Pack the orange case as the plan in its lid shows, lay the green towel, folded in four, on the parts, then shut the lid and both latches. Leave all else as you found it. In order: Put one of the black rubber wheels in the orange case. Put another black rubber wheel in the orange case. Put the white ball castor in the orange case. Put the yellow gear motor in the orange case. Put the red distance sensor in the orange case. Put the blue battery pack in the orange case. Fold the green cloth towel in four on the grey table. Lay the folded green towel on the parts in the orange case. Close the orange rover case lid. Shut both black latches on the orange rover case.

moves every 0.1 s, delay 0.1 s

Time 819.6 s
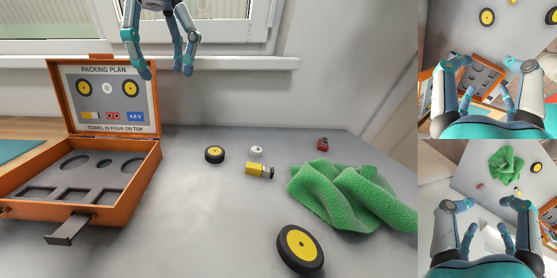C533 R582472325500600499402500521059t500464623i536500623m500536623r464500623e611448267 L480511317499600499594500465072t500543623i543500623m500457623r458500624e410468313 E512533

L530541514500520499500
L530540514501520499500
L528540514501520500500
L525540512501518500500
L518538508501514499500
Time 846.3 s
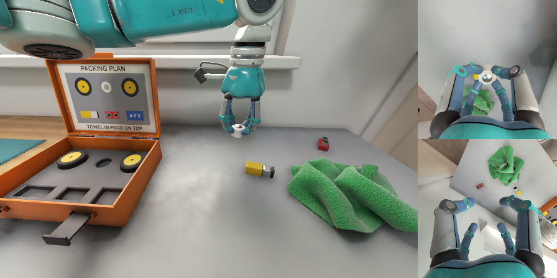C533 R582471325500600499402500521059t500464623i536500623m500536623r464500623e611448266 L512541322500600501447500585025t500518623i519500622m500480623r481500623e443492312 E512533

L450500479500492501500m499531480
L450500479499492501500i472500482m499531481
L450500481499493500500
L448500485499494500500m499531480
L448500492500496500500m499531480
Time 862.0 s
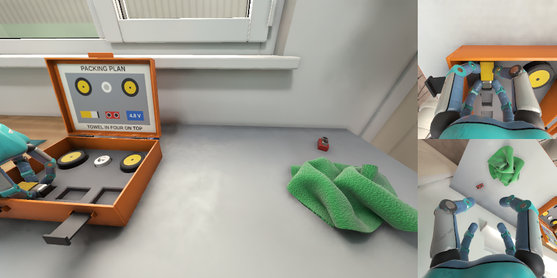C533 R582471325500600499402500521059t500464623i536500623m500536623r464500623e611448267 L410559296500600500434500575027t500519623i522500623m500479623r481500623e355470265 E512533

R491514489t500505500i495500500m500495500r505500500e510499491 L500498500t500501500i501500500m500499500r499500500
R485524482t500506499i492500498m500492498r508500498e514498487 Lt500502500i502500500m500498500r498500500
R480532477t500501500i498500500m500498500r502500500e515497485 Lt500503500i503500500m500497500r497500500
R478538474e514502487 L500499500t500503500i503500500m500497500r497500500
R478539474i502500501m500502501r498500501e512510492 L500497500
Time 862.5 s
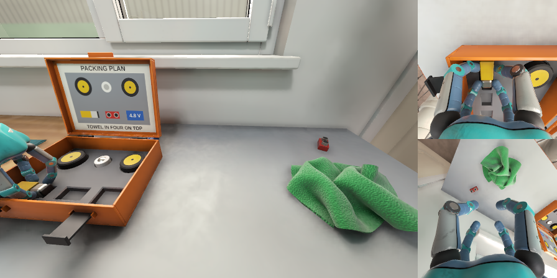C533 R575483317500600499402500521045t500470623i529500622m500529622r471500622e616447262 L410559296500600500434500575034t500523623i525500623m500475623r478500623e355470265 E512533

R477541473e510516496 L500489500t500502499
R477540473e507514498 L500479500
R476540473e504515501 L500467499
R476539473501500500500e502520504 L502458499i499500500r498500500
R477540473e500523506 L514459500500504500500t500501501r497500500
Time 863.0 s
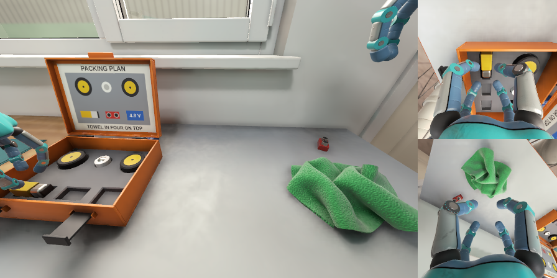C533 R562506302500600499402500521048t500469623i530500623m500530623r470500623e620454260 L411548296500600500434500575038t500525622i527500623m500474623r476500623e355463263 E512533

R478539473e497524508 L528466502500509500500t500505501i504500500m500496500r494500500
R478538475e496522509 L539478504500512500500r494500500
R479535477 L546488505500514500500
R485526482 L550493505500515500500m500498500
R490516488 L550493505500515500500t500501500
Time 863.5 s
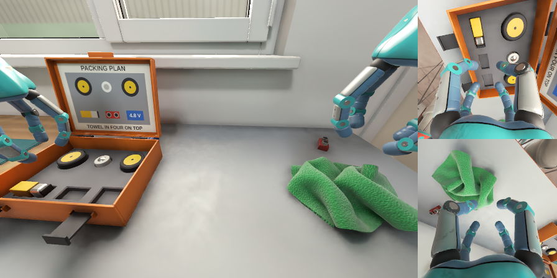C533 R550526289500600500402500521048t500469623i530500623m500530623r470500623e619466264 L429535298500600501450500586047t500530623i530500623m500470623r470500623e359469274 E512533

R495508494 L550493504500515500500e543528549
R498502498500499500500 L551493504500515500500
L550493505500515500500
L550493505500515500500
L547493504500514500500
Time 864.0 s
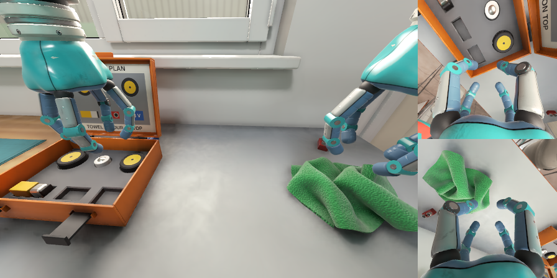C533 R548530287500600500402500521048t500469623i530500623m500530623r470500623e617469265 L457532301500600500476500597048t500531623i531500623m500469623r469500623e382485299 E512533

L543493503501513500500
L533495502501510499500
L521496502500507499500
L510498500
L503498499500501500500
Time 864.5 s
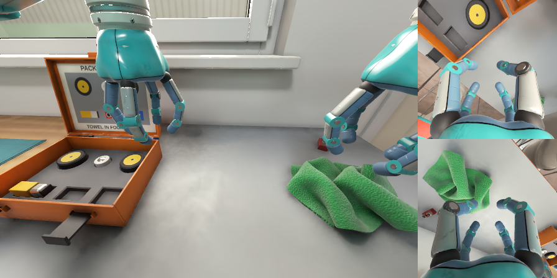C533 R548530287500600500402500521048t500469623i530500623m500530623r470500623e617469265 L475530303500600500494500600048t500531623i531500623m500469623r469500623e403487310 E512533

hold
hold
hold
B500500503
L500499499 B500500510
B500500523
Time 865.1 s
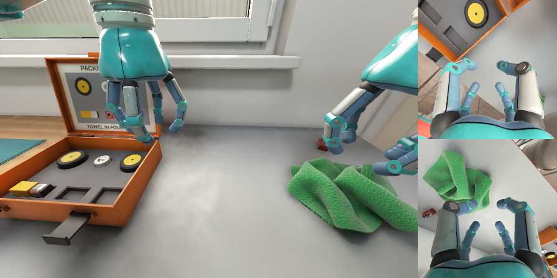C533 R548530287500600500402500521048t500469623i530500623m500530623r470500623e617469265 L475530303500600500495500600048t500531623i531500623m500469623r469500623e404487310 E512533

B500501535
L499499499 B500502546
R499499500 L499499500 B500503554
B500504563
B500506567
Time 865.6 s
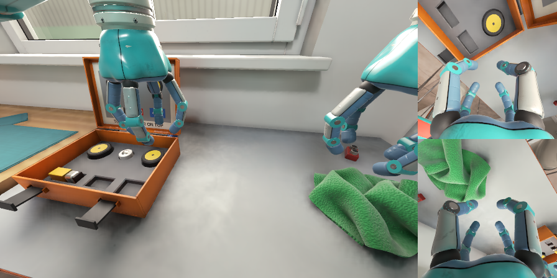C533 R548530287500600500402500521048t500469623i530500623m500530623r470500623e617469266 L475530303500600500495500600048t500531623i531500623m500469623r469500623e404487310 E512533

R500499500 L499499500 B500509572
B500511575
R499499500 B500514576
B500516575
B501519572
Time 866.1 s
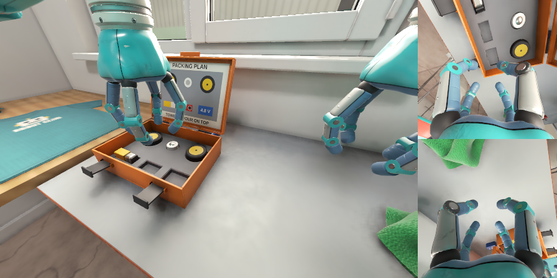C533 R548530287500600500402500521048t500469623i530500623m500530623r470500623e617469266 L475530303500600500495500600048t500531623i531500623m500469623r469500623e404487310 E512533

B501522568
B502524562
B504526557
B505528547
B504530528
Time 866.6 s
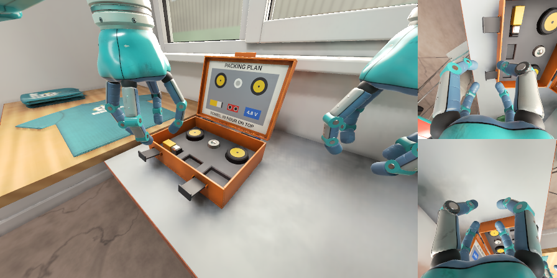C533 R548530287500600500402500521048t500469623i530500623m500530623r470500623e617469266 L475530303500600500495500600048t500531623i531500623m500469623r469500623e404487310 E512533

B504531513
R501498497 B503532512
R499498499 L499499500
hold
hold
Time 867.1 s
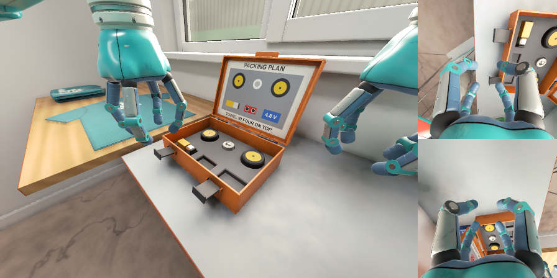C533 R548530287500600500402500521048t500469623i530500623m500530623r470500623e617469265 L475530303500600500495500600048t500531623i531500623m500469623r469500623e404487310 E512533

hold
hold
hold
R509500495500505500500t500497500i503500500m500503500r497500500 B500500500
R521501490500512500500
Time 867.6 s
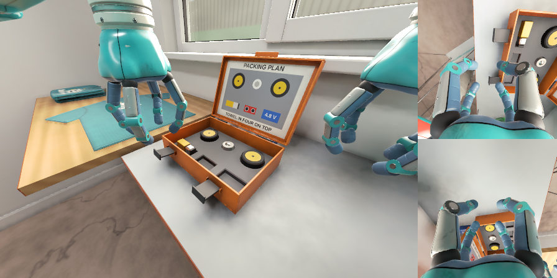C533 R548530287500600500402500521048t500469623i530500623m500530623r470500623e617469266 L475530303500600500495500600048t500531623i531500623m500469623r469500623e404487310 E512533

R533502483500519500500
R543504480500525500500
R549505479500528500500
R551504477500529500500
R551504476500529500500
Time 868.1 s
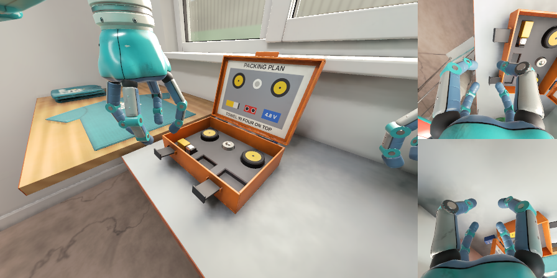C533 R567532279500600500416500555054t500466623i533500623m500533623r467500623e632467248 L475530303500600500495500600048t500531623i531500623m500469623r469500623e404487310 E512533

R550505477500529500500
R551505477500529500500
R551505477500529500500
R551505477500529500500
R550504477500529500500
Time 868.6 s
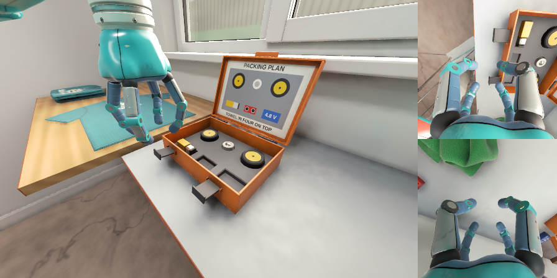C533 R595535267500600500458500591054t500466623i533500623m500533623r467500623e642460215 L475530303500600500495500600048t500531623i531500623m500469623r469500623e404487310 E512533

R551504477500530500500
R550505477500529500500
R551505477500529499500
R550505478500529500500
R549507479500529500500
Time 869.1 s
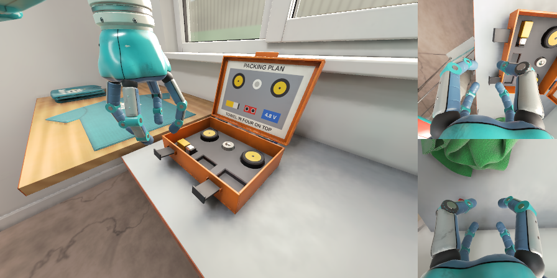C533 R622539254500600500512500599054t500466623i533500623m500533623r467500623e638449193 L475530303500600500495500600048t500531623i531500623m500469623r469500623e404487310 E512533

R544512480500528500500
R531521486500518500500
R517529492500508499500
R506528497
R501522499
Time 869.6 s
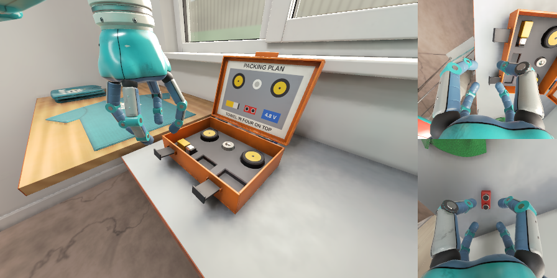C533 R642548246500600500549500587054t500466623i533500623m500533623r467500623e637448190 L475530303500600500495500600048t500531623i531500623m500469623r469500623e404487310 E512533

R500511500
R500503499
hold
hold
hold
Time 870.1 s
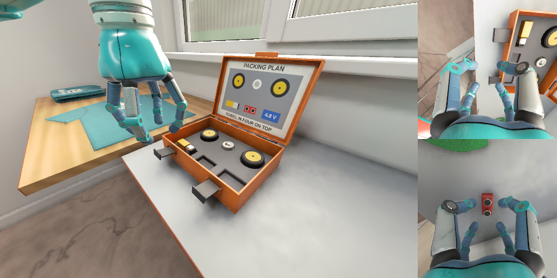C533 R642555246500600500549500587054t500466623i533500623m500533623r467500623e639451192 L475530303500600500495500600048t500531623i531500623m500469623r469500623e404487310 E512533

hold
hold
R500499501
hold
hold
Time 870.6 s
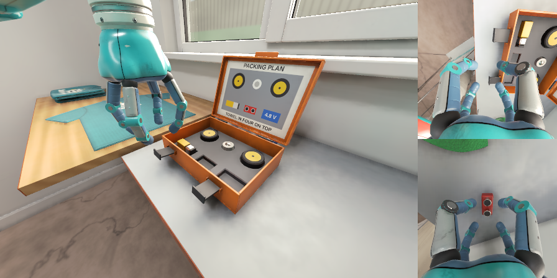C533 R642555246500600500549500587054t500466623i533500623m500533623r467500623e639452193 L475530303500600500495500600048t500531623i531500623m500469623r469500623e404487310 E512533

hold
R499506499
R499514499
R500517499500501501500
R500514499
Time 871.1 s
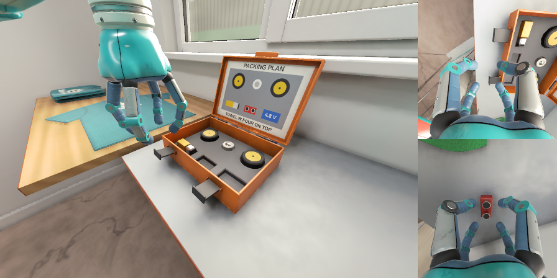C533 R642558246500600500549500587054t500466623i533500623m500533623r467500623e639453194 L475530303500600500495500600048t500531623i531500623m500469623r469500623e404487310 E512533

R499507500501501500500
R499502500
hold
Rt500504500i496500500m500496500r504500500
Rt500505500i495500500m500495500r505500500
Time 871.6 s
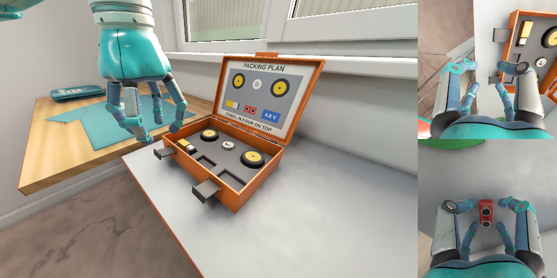C533 R642562246500600500550500587054t500466623i533500623m500533623r467500623e640456196 L475530303500600500495500600048t500531623i531500623m500469623r469500623e404487310 E512533

Rt500505500i495500500m500495500r505500500
Rt500505500i495500500m500495500r505500500
Rt500505500i495500500m500495500r505500500
Rt500505500i495500500m500495500r505500500
Rt500505500i495500500m500495500r505500500
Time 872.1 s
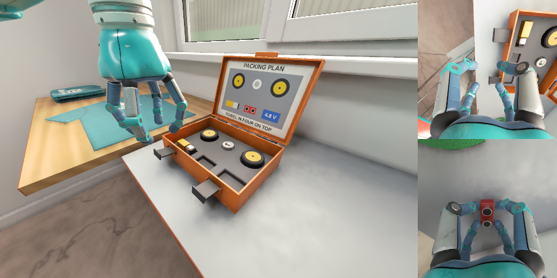C533 R642562246500600500550500587039t500474623i527500623m500527623r473500623e640456196 L475530303500600500495500600048t500531623i531500623m500469623r469500623e404487310 E512533

Rt500500499i499500500m500497500r503500500
Rt500508497i487500495m500488495r512500495
Rt500516492i476500488m500476488r523500488
Rt500523488i469500481m500469481r531500481
Rt500521489i471500483
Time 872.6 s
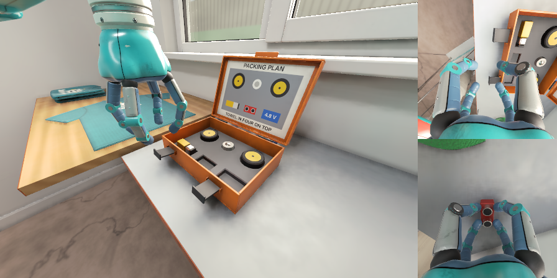C533 R642562246500600501550500587032t500477622i522500623m500523623r477500623e640456195 L475530303500600500495500600048t500531623i531500623m500469623r469500623e404487310 E512533

R500499499m500472483
hold
hold
hold
hold
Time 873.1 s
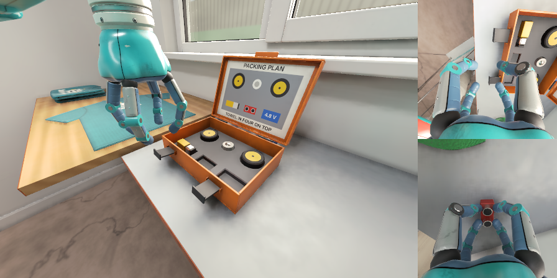C533 R642562246500600501550500587030t500478622i522500622m500522622r478500622e640455195 L475530303500600500495500600048t500531623i531500623m500469623r469500623e404487310 E512533

hold
R500500499
hold
hold
R500489499 L493499501
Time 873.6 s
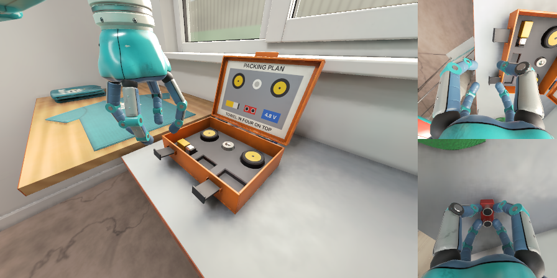C533 R642562246500600501550500587030t500478622i522500622m500522622r478500622e640456195 L475530303500600500495500600048t500531623i531500623m500469623r469500623e404487310 E512533

R500477499 L484499503
R498462501 L473499505
R494454502500499500500 L465499506
R478462510500491500500 L460498508
R462476518500484500500 L458499509500501500500
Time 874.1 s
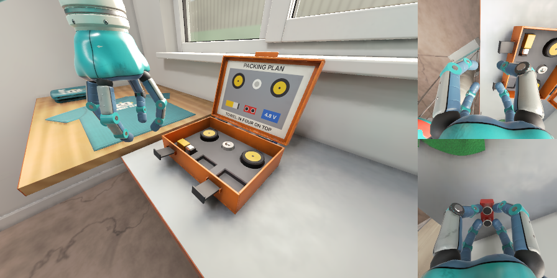C533 R641548246500600501550500587029t500480621i521500622m500522622r478500622e637448190 L464530305500600500495500600048t500531623i531500623m500469623r469500623e393486306 E512533

R453489523500480500500 L460499509
R450497524500479500500 L465499507
R450500524500479500500 L473499505
R450499525500480500500e509521539 L482499504
R449499525500480500500e506520546 L491499502
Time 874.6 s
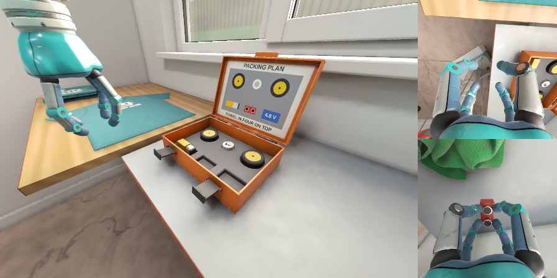C533 R616542258500600500516500599029t500480621i521500622m500522622r478500622e640454198 L445530309501600500496500600048t500531623i531500623m500469623r469500623e374480293 E512533

R448499525500479500500
R449500524500479500500
R449499524500479500500
R450499524500480500500
R449499525500479500500
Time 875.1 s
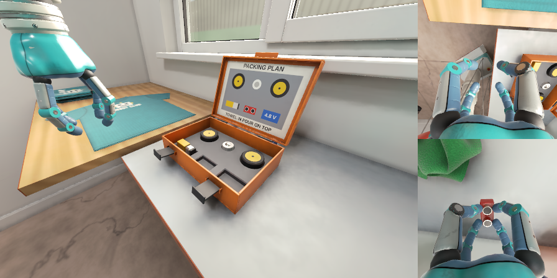C533 R589542272500600500477500597029t500480621i521500622m500522622r478500622e641466226 L442530310500600500495500600048t500531623i531500623m500469623r469500623e372479291 E512533

R449499524500479500500e475516557
R449499524500479500500e470512555
R449499524500480500500
R449499524501480501500
R449499524501479501500
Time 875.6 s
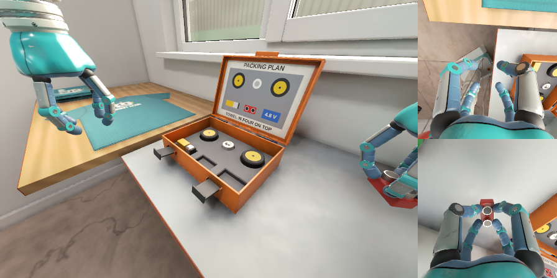C533 R561542285500600500442500582029t500480621i521500622m500522622r478500622e626474256 L442530310500600500495500600048t500531623i531500623m500469623r469500623e372479292 E512533

R449499524500479500500
R450499524500480500500
R450499524501480500500
R449499524501479500500
R448498524500479500500e448499523
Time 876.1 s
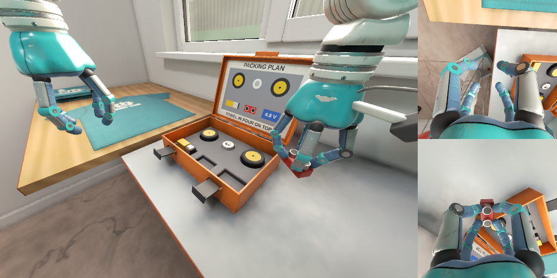C533 R534542299500600500416500554029t500480621i521500622m500522622r478500622e602478276 L442530310500600500495500600048t500531623i531500623m500469623r469500623e372479291 E512533

R449498524500479500500e446498519
R450499524501479500500e447500514
R452499523501480501500e447502510
R456499521501482501500
R465498516501486500500
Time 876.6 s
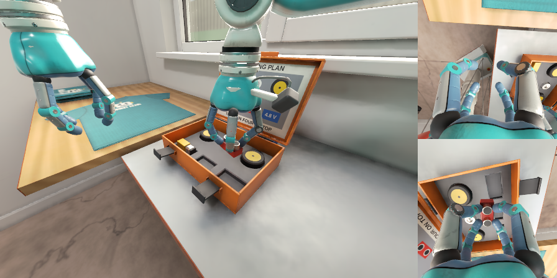C533 R507543312500600499402500517029t500480621i521500622m500522622r478500622e574479285 L442530310500600500495500600048t500531623i531500623m500469623r469500623e372479291 E512533

R476499511501490500500
R488498506
hold
R500499499
R500499499500500500500
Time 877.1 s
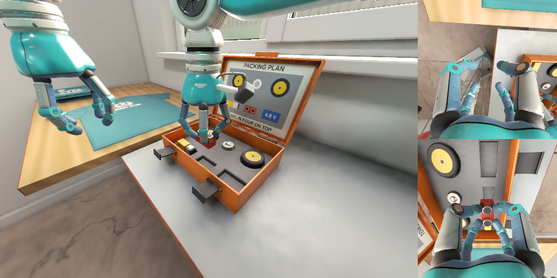C533 R496543317500600500400500502029t500480621i521500622m500522622r478500622e560479286 L442530310500600500495500600048t500531623i531500623m500469623r469500623e372479291 E512533

hold
hold
hold
R500508496
R501518494
R501526495
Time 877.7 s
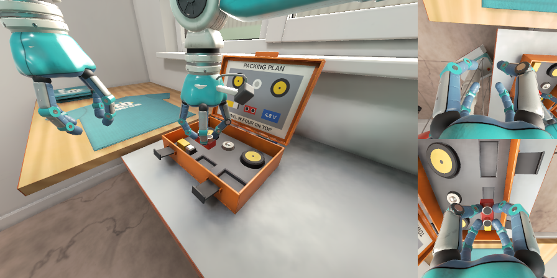C533 R496544317500600500400500502029t500480621i521500622m500522622r478500622e561480286 L442530310500600500495500600048t500531623i531500623m500469623r469500623e372479291 E512533

R501528497
R500522499
R500515499
R500511499
R500509499
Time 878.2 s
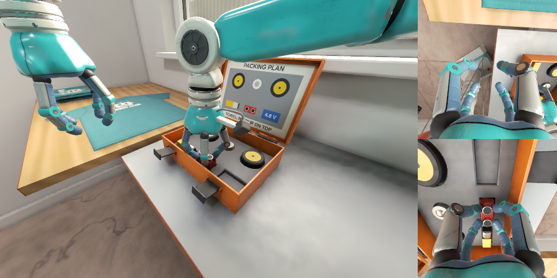C533 R496557315500600500400500502029t500480621i521500622m500522622r478500622e560488284 L442530310500600500495500600048t500531623i531500623m500469623r469500623e372479291 E512533

R500504500
hold
R500502499
hold
hold
R500500499t500516492i475500485m500474485r526500485 L507495505501500499500t500508500i508500500m500492500r492500500
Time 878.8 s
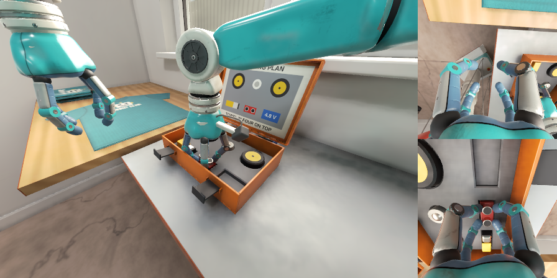C533 R496559316500600500400500502029t500480621i521500622m500522622r478500622e559489284 L442530310500600500495500600048t500531623i531500623m500469623r469500623e372479292 E512533

R500499499t500507497i487500493m500486493r514500493 L515490511502501498500t500514500i514500500m500486500r487500500
R501499500t500495501i502500500m500502500r499500500 L524485518503501497500t500512500
Rt500491502i508500501m500508501r493500501 L531481523504501496500
R501498500t500490502i510500501m500509501r492500501 L535479526505501496500
R501497500t500492501m500508501r492500501 L536478527505501496500
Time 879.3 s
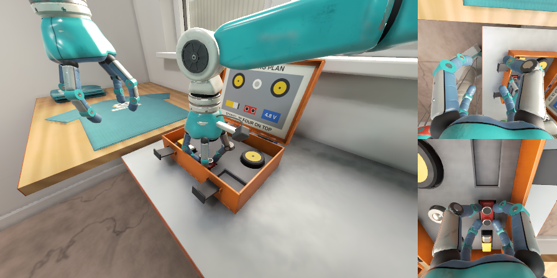C533 R496559316500600500400500502034t500476622i523500622m500523622r476500622e560489284 L452525317505600504497496600074t500544623i543500623m500457623r457500623e380480298 E512533

R500489499t500498500i504500500r497500500e501491502 L536478527505501496500
R499478499i501500500m500501500 L536478527505501495500r499500500
R502465498 L535479526505501495500
R507458495t500496500i505500500m500504500r495500500 L536479526505501495500
R522466490499501501500t500489500i511500500m500510500r489500500 L537478527505501496500
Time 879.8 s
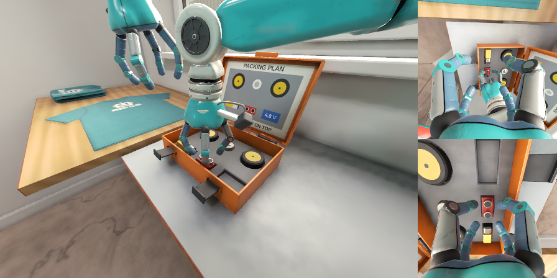C533 R496551315500600500400500502047t500470623i530500623m500530623r470500623e561483285 L472514333513598512498488599075t500544623i544500623m500456623r456500623e397478309 E512533

R537480483t500490500i510500500m500510500 L536478526505501496500
R546491479498501501500 L536478526505501495500
R548496478498501502500e553497490 L536478527505501495500
R548499478498501502500e552497486 L536479527506501495500
R549499477498501502500 L537481527505501496500
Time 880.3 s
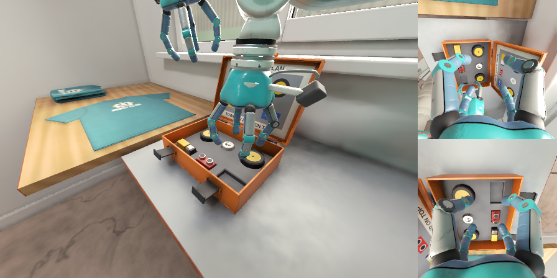C533 R516541307497600498400497503067t500460623i540500623m500540623r460500623e585478283 L491503348521596519498480598075t500544623i544500623m500456623r456500623e416473315 E512533

R549499477498500501500 L537485529504501497500
R548499480498500501500 L537490530503500498500
R549499489498501501500 L536496531
R550499500498501501500 L532502529501500499500
R549499513 L519514517
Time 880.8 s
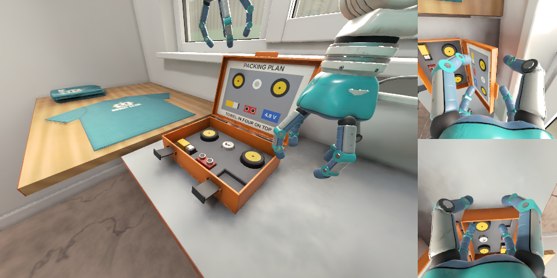C533 R542541297494600495400494505068t500459623i541500623m500540623r459500623e611477271 L511498364525594524498475597075t500544623i544500623m500456623r456500623e439467315 E512533

R545498523 L506524505
R541498526 L496530498
R538499524 L492528493
R530499518 L485516484
R520498512e503496497 L476502476
